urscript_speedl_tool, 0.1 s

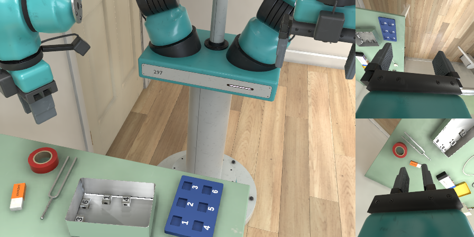R -242 420 520, 5 100 2, 68 -2 -73, 31. L 219 300 498, 0 100 0, 96 0 -29, 94. Camera 612, 1 65 76, 100 -2 0

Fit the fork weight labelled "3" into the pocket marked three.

speedl(in_tool([-0.016, 0.147, 0.040, -0.16, 0.09, 0.84]), a=5) # right
rq_move(186) # right
speedl(in_tool([0.000, 0.000, 0.000, 0.00, 0.00, 0.00]), a=5) # left
rq_move(0) # left
